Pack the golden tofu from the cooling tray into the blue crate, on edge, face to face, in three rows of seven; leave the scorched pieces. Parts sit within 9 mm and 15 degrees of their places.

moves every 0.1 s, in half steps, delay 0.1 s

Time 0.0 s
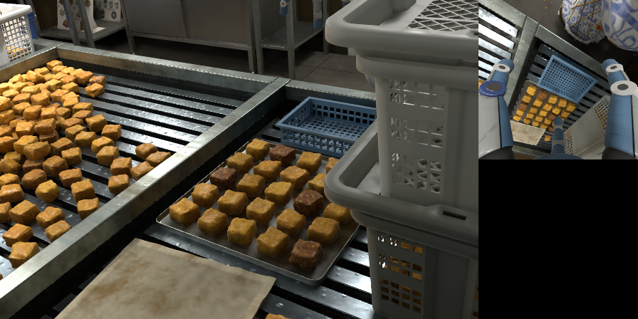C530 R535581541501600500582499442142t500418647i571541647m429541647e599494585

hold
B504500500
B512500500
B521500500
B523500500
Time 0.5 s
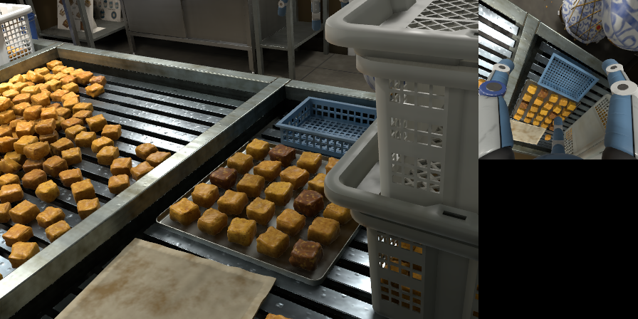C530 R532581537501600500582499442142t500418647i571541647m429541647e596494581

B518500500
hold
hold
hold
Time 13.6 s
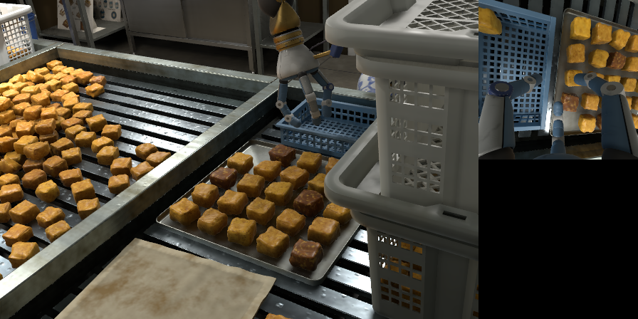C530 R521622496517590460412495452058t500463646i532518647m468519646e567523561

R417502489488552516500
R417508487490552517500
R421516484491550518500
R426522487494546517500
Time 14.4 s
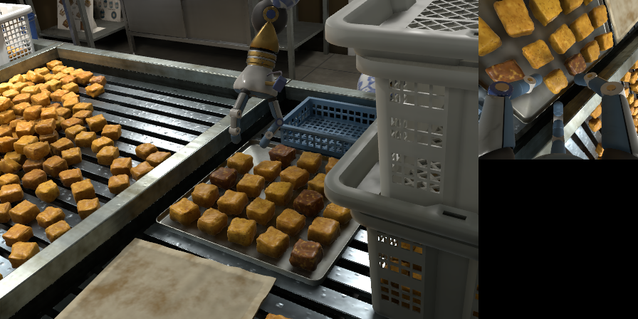C530 R488629492469584455405473516058t500463646i532518647m468519646e562527555

hold
hold
R502500501499500502500
hold
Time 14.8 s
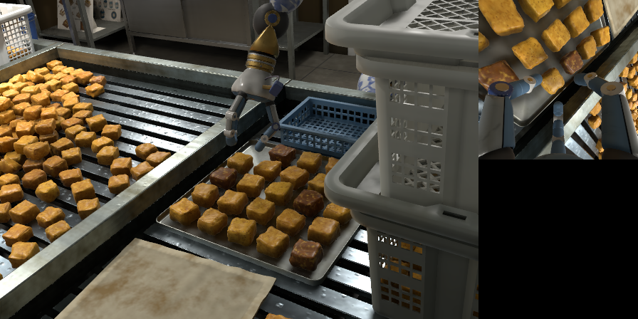C530 R488630491467583456406472518058t500463646i532518647m468519646e562527554

hold
R499518497500502500500
R495534496
R491534491
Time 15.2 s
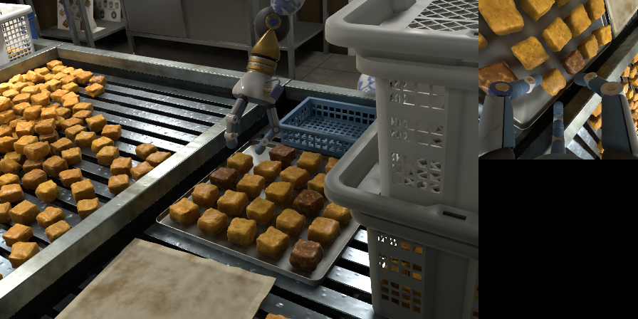C530 R487634491467583456406472518058t500463646i532518647m468519646e560528554

R489524490
R495512493
hold
hold
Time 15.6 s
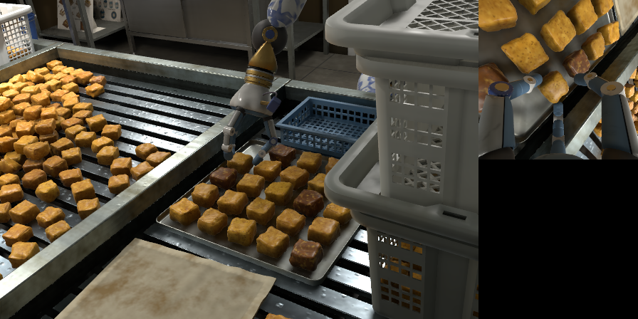C530 R486637489467583456406472519058t500463646i532518647m468519646e557531552

hold
Rt500503500i497499500m502499500
Rt500505500i495498500m504498500
Ri495497500
Rt500504500m504498500
Rt500501500m501499500
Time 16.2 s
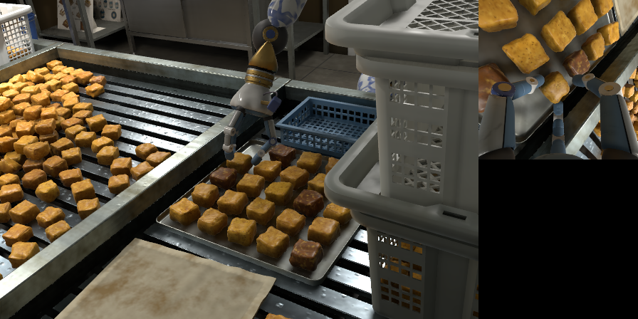C530 R486637489467583456406472519050t500467647i527516647m471517646e557531553

hold
R500496500
R501480503498496499500
R504460506496492498500t500502500i499500500m501498500
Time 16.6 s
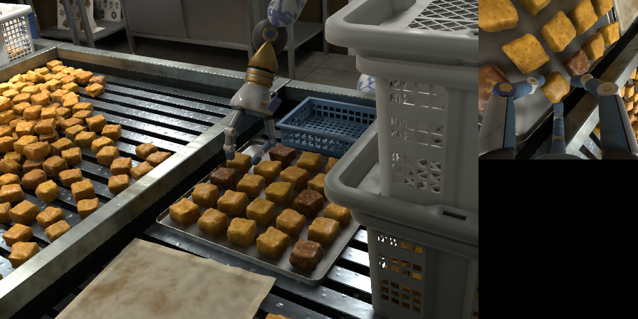C530 R486636489467583456406472518049t500467647i527515647m471517647e558530553

R506440510494486499500
R515428511493478501500m502499500
R537436520489466499500
R562454528485454495500e517478557
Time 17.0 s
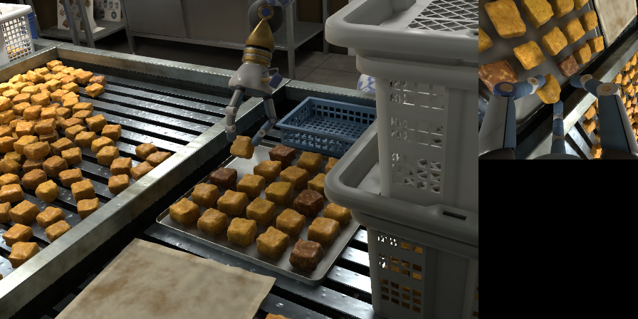C530 R489623491474581447404473506048t500468647i526515647m471517647e562524563

R574468531481448493500
R577476528481448493500m501498499
R579486529483448490500
R581494530484446488500
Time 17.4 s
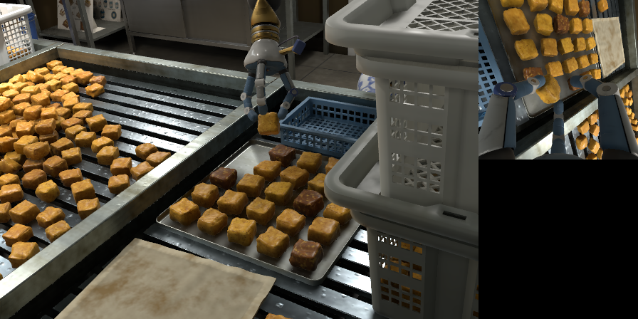C530 R506615497500573432407475474047t500468647i526515647m472517647e565522572

R581500530485446486500
R581504530486446482500
R579506529487446481500
R579506529489446481500m501499500
